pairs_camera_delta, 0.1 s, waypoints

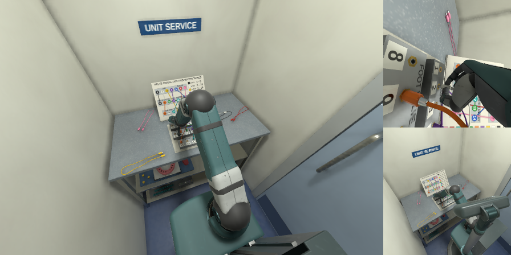R -108 -42 985, 29 10 95, -89 -34 31, 1, tips 16 34 107, 18 56 110, 6 45 64. Base. Head -19 47. Camera 740, 0 -68 -73

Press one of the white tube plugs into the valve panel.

position x=+0 y=+7 z=+4 rotation rx=-0.4 ry=+0.1 rz=+0.0 grip=-1 thumb thumb_x=+5 thumb_y=+23 thumb_z=-15 index index_x=+6 index_y=-23 index_z=-18 middle middle_x=+0 middle_y=+0 middle_z=+0 | base forward=+0 left=+0 turn_left=+0.0 | head pan=+0.3 tilt=+0.0
